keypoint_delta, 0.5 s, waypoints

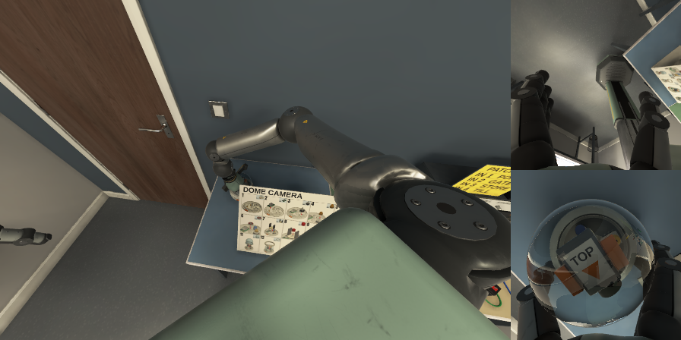R -79 722 453, 18 97 18, 78 -3 -63, 112, tips 0 -68 145, 23 78 145, 0 62 146, -23 79 145. L -426 291 49, 0 100 0, 86 0 52, 126, tips 0 76 145, 23 -74 147, 0 -74 147, -23 -74 147. Base. Camera 757, 0 78 63, 100 0 0

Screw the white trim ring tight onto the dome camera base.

R486505541621498487415501418t500524503i500500500m500459500r500500500 L501500501499499501499499501 B500501500
